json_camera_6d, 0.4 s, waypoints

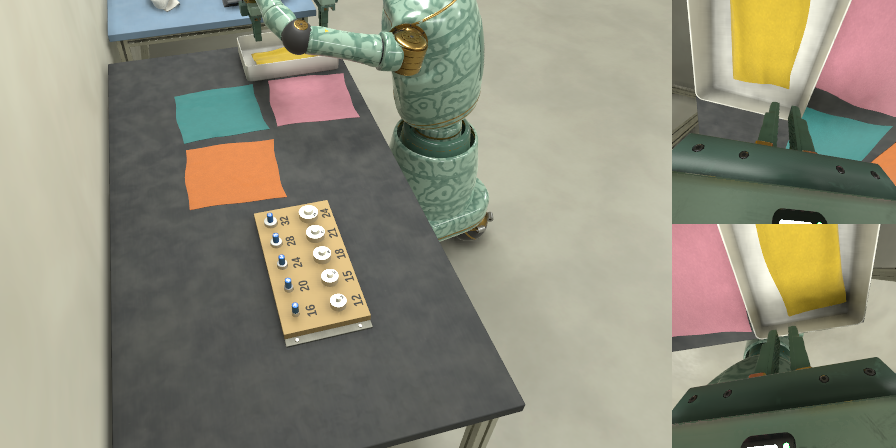R -41 -646 1933, 0 70 72, -31 -68 66, 14. L -249 -598 1883, 0 69 72, 31 69 -66, 14. Base. Camera 1078, 0 -69 -72
{"right": {"position": [-0.041, -0.646, 1.933], "rotation": [-0.950, 0.223, -0.220, -0.313, -0.683, 0.659], "gripper": 0.014}, "left": {"position": [-0.249, -0.598, 1.883], "rotation": [0.951, -0.224, 0.212, 0.309, 0.689, -0.656], "gripper": 0.014}, "base": [0.000, 0.000, 0.000]}

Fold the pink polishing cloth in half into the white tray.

{"right": {"position": [-0.041, -0.646, 1.933], "rotation": [-0.948, 0.226, -0.222, -0.317, -0.682, 0.659], "gripper": 0.014}, "left": {"position": [-0.249, -0.598, 1.883], "rotation": [0.950, -0.227, 0.215, 0.313, 0.688, -0.655], "gripper": 0.014}, "base": [0.000, 0.000, 0.000]}
